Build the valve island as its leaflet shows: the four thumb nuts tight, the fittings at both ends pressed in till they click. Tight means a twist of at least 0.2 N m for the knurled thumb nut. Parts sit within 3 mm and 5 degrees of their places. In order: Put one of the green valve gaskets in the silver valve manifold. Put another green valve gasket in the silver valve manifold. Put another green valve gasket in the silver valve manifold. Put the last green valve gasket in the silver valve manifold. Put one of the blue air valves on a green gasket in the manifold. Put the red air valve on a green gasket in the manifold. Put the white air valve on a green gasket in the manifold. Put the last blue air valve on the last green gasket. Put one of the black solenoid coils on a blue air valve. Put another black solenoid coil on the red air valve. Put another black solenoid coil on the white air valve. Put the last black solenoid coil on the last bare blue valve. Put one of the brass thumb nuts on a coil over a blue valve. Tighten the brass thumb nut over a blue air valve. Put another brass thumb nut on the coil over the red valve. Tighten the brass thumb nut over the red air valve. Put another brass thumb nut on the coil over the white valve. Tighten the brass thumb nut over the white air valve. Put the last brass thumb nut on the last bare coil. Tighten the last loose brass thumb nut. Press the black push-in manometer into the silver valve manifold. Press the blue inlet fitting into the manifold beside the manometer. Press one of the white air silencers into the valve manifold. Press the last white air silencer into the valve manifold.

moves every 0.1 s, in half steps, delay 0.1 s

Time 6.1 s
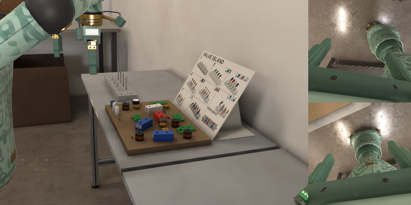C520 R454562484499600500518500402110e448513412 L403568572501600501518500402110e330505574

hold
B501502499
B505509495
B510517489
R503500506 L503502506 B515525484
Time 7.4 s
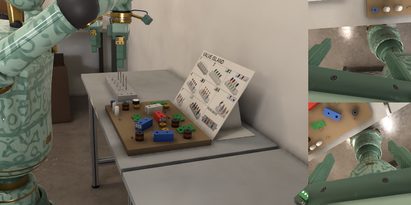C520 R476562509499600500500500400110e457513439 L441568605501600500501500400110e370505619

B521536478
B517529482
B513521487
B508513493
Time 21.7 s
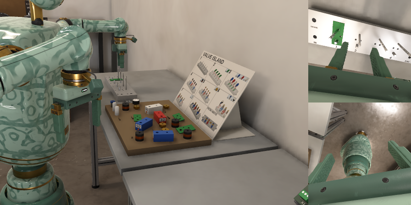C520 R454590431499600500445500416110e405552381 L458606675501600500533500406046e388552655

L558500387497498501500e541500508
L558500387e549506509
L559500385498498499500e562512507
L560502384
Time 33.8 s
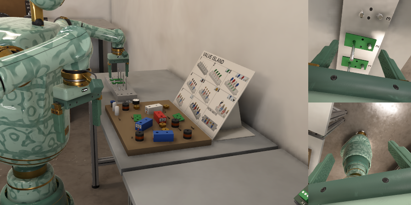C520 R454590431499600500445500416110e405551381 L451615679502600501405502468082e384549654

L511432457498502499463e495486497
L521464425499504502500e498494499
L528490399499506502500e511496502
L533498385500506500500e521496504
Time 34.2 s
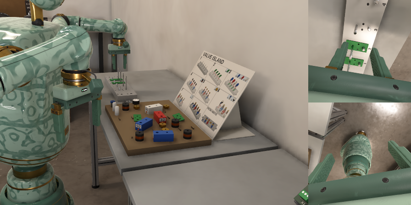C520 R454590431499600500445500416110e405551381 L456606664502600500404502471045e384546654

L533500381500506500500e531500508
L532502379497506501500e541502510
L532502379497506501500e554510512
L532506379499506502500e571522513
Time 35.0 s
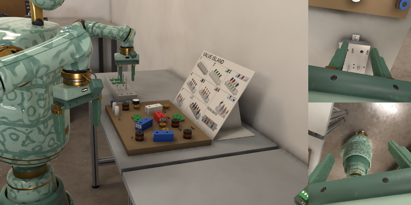C520 R454590431499600500445500416110e405551381 L471609612501600500402501479045e413556657

L532520382499506502500
L532520382500506500500
L531518384498506499500
L530518386498506499500
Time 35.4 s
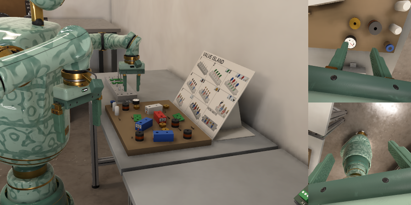C520 R454590431499600500445500416110e405551381 L478613586500600500401500484045e441570647

L531518388498506499500
L528518396
L523514414498504499500
L515510441
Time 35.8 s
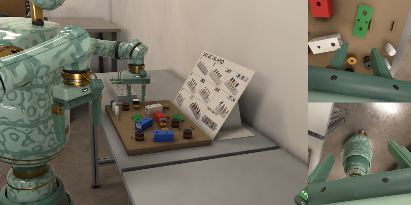C520 R454590431499600500445500416110e405551381 L484617566500600500401500487045e457575634

L509504468
L503502488
hold
hold
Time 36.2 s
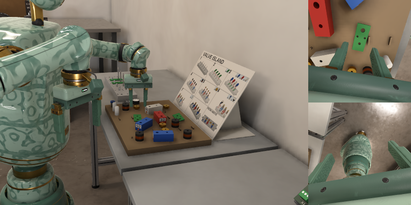C520 R454590431499600500445500416110e405551381 L485618559501600499401501488045e464576627

hold
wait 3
L497498501
hold
hold
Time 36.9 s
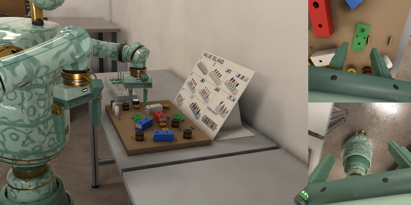C520 R454590431499600500445500416110e405551381 L485618559501600499401501488045e463576627

L498504511
L497512519
L495524523500502500500
L496538521
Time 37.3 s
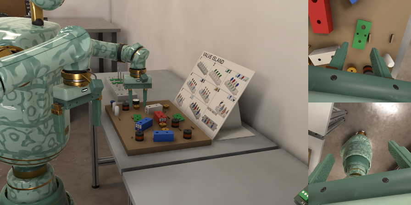C520 R454590431499600500445500416110e405551381 L485620562501600499401501488045e462577629

L497544512
L498542503
L499532502
L500520500500500500500
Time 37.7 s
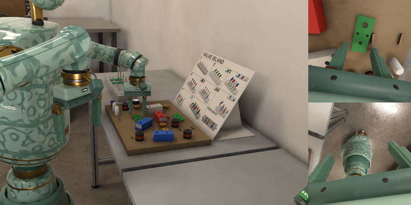C520 R454590431499600500445500416110e405551381 L484630564501600499401501489045e457584631

L500510500
hold
hold
L500498500500500500460
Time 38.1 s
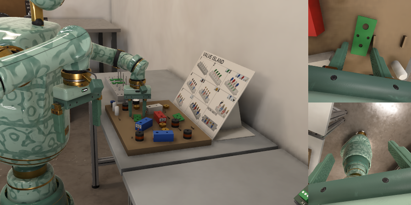C520 R454590431499600500445500416110e405551381 L484631564501600499401500489045e457584631

L500498500500500500460
L497498501500500500460
L497500501500500500490
L500500500500500500490
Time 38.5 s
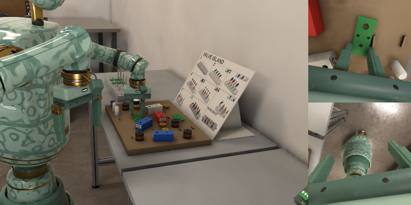C520 R454590431499600500445500416110e405551381 L484631564501600499401500489031e457584631

L500500500500500500490
hold
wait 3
L500486500
L499468502
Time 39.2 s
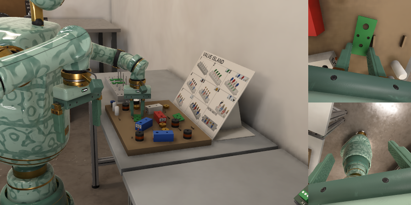C520 R454590431499600500445500416110e405551381 L484630564500600499401500489031e457584631

L497446508500502500500e506470509
L495432523500506500500e498460518
L488442554502520501500e470462542
L480462588502536501500
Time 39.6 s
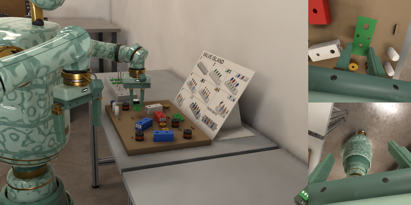C520 R454590431499600501445500416110e405551381 L483617570501600499400501496031e455576636

L476474606500542500500
L476478613500544500500
L474478615502544501500
L474480615502544501500
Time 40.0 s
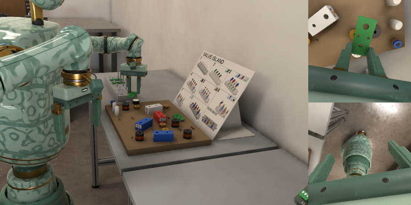C520 R454590431499600501445500416110e405551381 L478612594501600499404501529031e433568651

L474480615502544501500
L474480615503544499500
L474480615503544499500
L474482615502544501500
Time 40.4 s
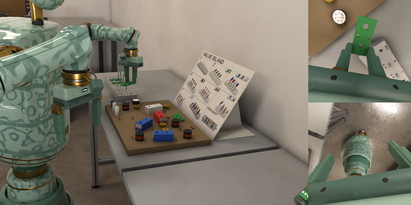C520 R454590431499600501445500416110e405551381 L472608620501600500419501559031e410553657

L476486616500544500500e421454496
L476492616500544500500e432472494
L474496615503544499500e445482493
L474496615503544499500e461492494
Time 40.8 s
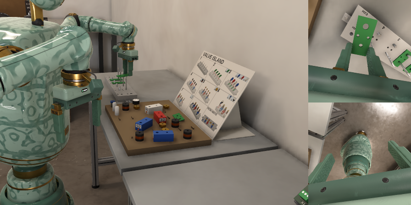C520 R454590431499600501445500416110e405551381 L467606642501600500439501579031e398546656

L477498604502542501500e473504497
L479504589502536501500
L486512561502524501500
L493518532501514498500
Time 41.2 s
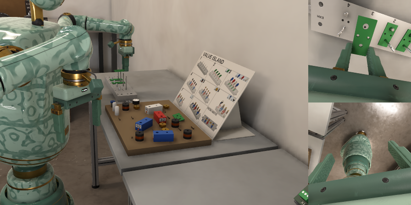C520 R454590431499600500445500416110e405551381 L462607665500600500465500594031e390546655

L498512511
L501502503502502501500
L501500498
L501500498500500500500
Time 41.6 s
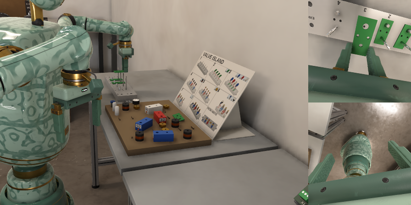C520 R454590431499600500445500416110e405551381 L462608666500600501468499595031e391546655

hold
L498500499
L498504499
L498508499
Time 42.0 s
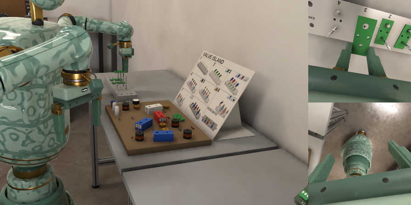C520 R454590431499600500445500416110e405551381 L462609666501600501468500595031e390546655

L498510499
L498510499
L500506500
L500502500
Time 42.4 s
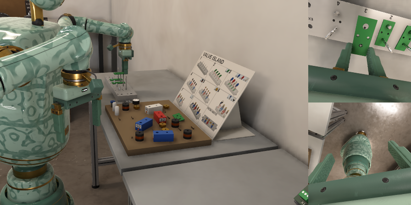C520 R454590431499600500445500416110e405551381 L462611666501600501468500595031e390546655

hold
hold
L498516499
L500536500
L500552500
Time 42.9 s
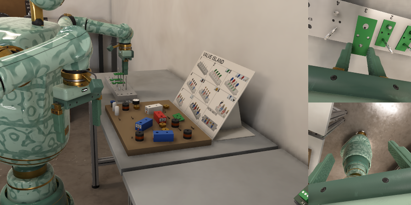C520 R454590431499600500445500416110e405551381 L462612666501600501468500595031e391547655

L500562500
L500552500
L498536499500500500500
L498524499
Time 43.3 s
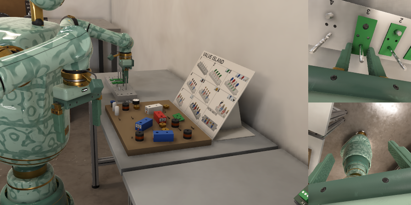C520 R454590431499600500445500416110e405551381 L462625666500600501468500595031e394549656

L500520500
L500512500
hold
hold
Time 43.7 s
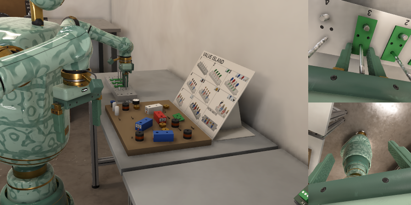C520 R454590431499600500445500416110e405551381 L462629666500600500468500595031e394549656

L500502500500500500512
hold
hold
hold
L500492500
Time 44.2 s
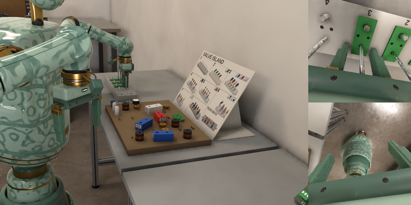C520 R454590431499600500445500416110e405551381 L462629666500600500468500595042e395549656

L500480500
L498454499
L498424499e483490496
L504410493e488490497
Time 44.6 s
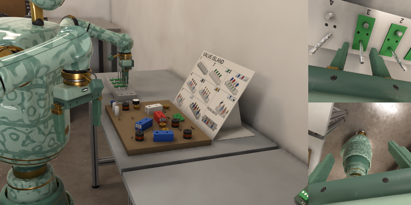C520 R454590431499600500445500416110e405551381 L462619666501600501468500595043e392548656

L510416481e498492499
L526440457499502502540
L545472429499502502540
L557492406500502500525
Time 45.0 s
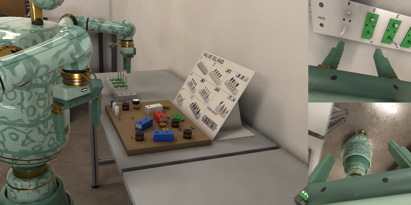C520 R454590431499600500445500416110e405551381 L466606659501600500469500595076e393547656

L561500397500502500500
L561502397
L561504397498502499500
L561508397498504499500
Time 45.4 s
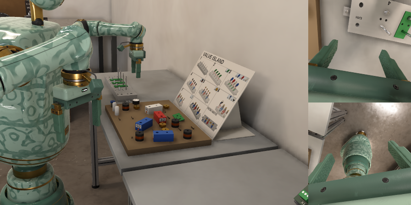C520 R454590431499600500445500416110e405551381 L481606634500600500470500595085e413555657

L561512397
L563514398
L563514398498502499500
L561514397e600532451
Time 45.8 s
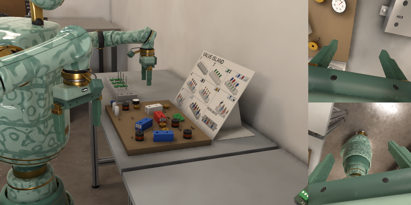C520 R454590431499600500445500416110e405551381 L494609614500600500471500596085e430565653

L560516398500502500500
L562516399
L562516399499504497500
L560516398
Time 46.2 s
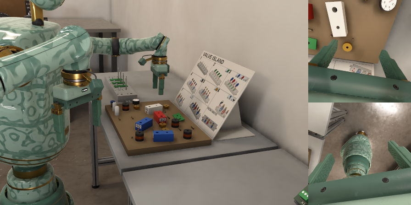C520 R454590431499600500445500416110e405551381 L509613588500600500474500596085e457573636

L560516398
L559516403500502500500
L554514411
L543512430499502497500
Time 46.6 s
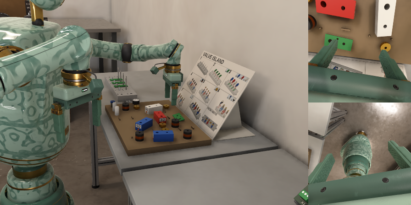C520 R454590431499600500445500416110e405551381 L522616567499600500475500597085e471575616

L527508455
L515504477
hold
hold
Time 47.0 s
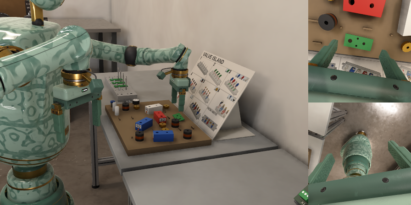C520 R454590431499600500445500416110e405551381 L526618560500600500475500597085e475576609

hold
hold
L496506499503500488500
L494514498505500474500
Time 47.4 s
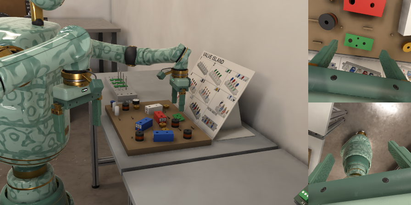C520 R454590431499600500445500416110e405551381 L526618560504600501476500597085e474577610

L497520501507500468500
L502524501507500468500
L506536502505500482500
L509542504502500494500
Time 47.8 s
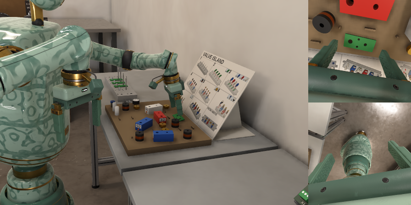C520 R454590431499600500445500416110e405551381 L527624560524597505475501597085e470583614

L508534503
L504522501
L502510501
hold
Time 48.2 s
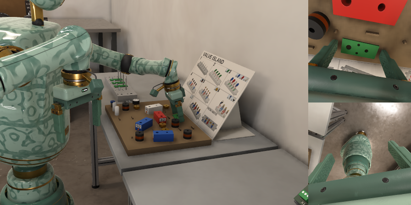C520 R454590431499600500445500416110e405551381 L528630561524597505476501597085e469586613

hold
L500498500500500500460
L500498500500500500460
L500500500500500500460
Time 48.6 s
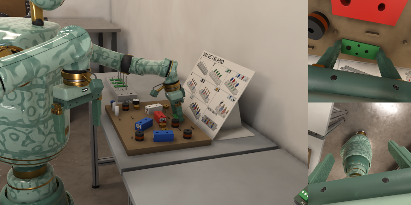C520 R454590431499600500445500416110e405551381 L528630561524597505476501597071e469587613

L497500501500500500490
L497498501500500500490
L500498500500500500490
hold
hold
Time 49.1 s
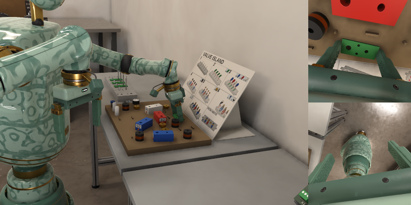C520 R454590431499600500445500416110e405551381 L528630561524597505476501597071e469587613

hold
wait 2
L499484502e501500498
L496466502500498500500
L493448507500490500500
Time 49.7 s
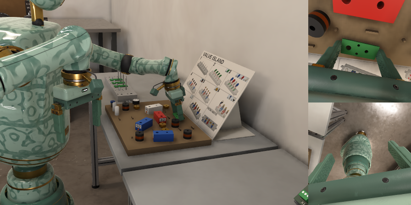C520 R454590431499600500445500416110e405551381 L528628561524597505475501597071e469587613

L485440519502478501500
L472452539503446502500
L461470556504416501500
L453482565504404501500
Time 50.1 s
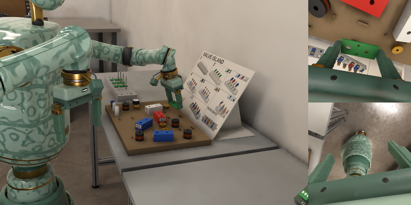C520 R454590431499600500445500416110e405551381 L522616568520597516440500580071e470575618

L447486570506400502500
L445488572506398502500
L445488569506398499500
L446488567507398497500
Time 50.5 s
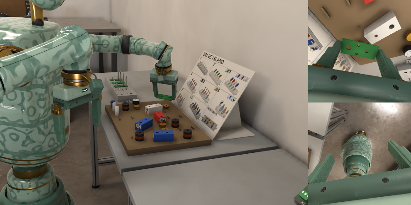C520 R454590431499600500445500416110e405551381 L511614583504596528401499517071e467562627

L444488566507398497500
L445488565508398496500
L445488565508398496500
L446488563508400496500
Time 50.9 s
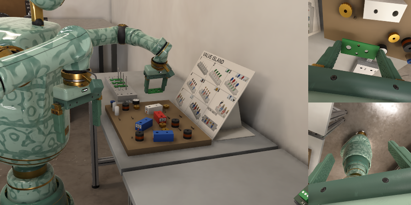C520 R454590431499600500445500416110e405551381 L499611598485595528418504444071e459553635

L446488563507400493500
L448488561508400491500
L448488561509398489500
L449488562509400489500
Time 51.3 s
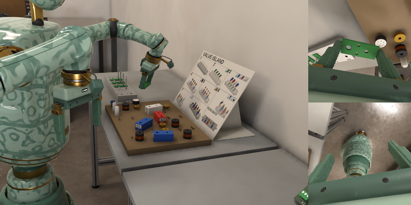C520 R454590431499600501445500416110e405551381 L488609611474595517480512403071e445549645

L449488562509402489500
L448488564509402489500
L449490567509400487500
L453492565510400485500
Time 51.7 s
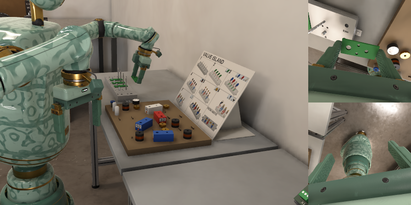C520 R454590431499600501445500416110e405551381 L478607623474596505544516412071e431551652

L456494562512402486500
L460496557511402483500
L463498557512402482500
L461500558511404483500
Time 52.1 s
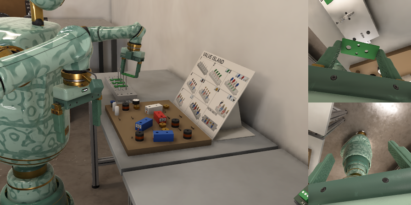C520 R454590431499600501445500416110e405551381 L469606636487599496594511468071e410561657

L461504558511412483500e417510495
L472512546509432487500e434494495
L484516528507456490500
L494512513503478495500
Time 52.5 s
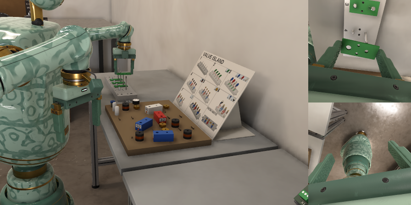C520 R454590431499600500445500416110e405551381 L461608648500600499596500529071e391565656

L498504503501494498500
hold
hold
L500498500500500500500
L500500500
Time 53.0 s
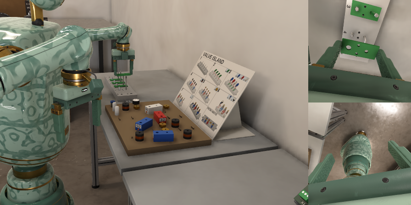C520 R454590431499600500445500416110e405551381 L461609648501600500595499532071e390565656

L500504500497500501500
L500506500496500499500
L500510500
L499510502
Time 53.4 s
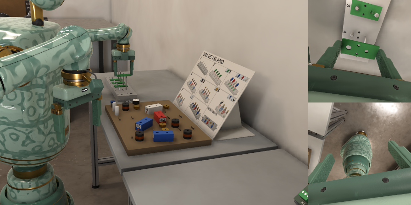C520 R454590431499600500445500416110e405551381 L461610649501600498595500532071e389565656

L500506500
hold
hold
hold
L497516501
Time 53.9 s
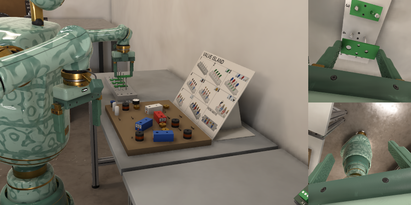C520 R454590431499600500445500416110e405551381 L461611648501600498595500532071e389565656

L497536501
L500552500e498514496
L500560500e499518497
L500550500
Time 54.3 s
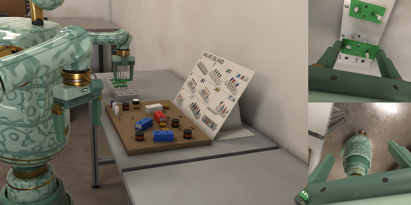C520 R454590431499600500445500416110e405551381 L461620649501600498595500532071e389568655

L498536499
L498526499
L499520502
L499510502
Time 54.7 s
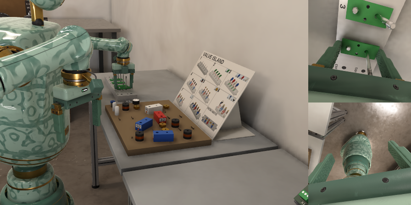C520 R454590431499600500445500416110e405551381 L461628649501600498595500532071e389568655

hold
L498500499
hold
L500500500500500500511
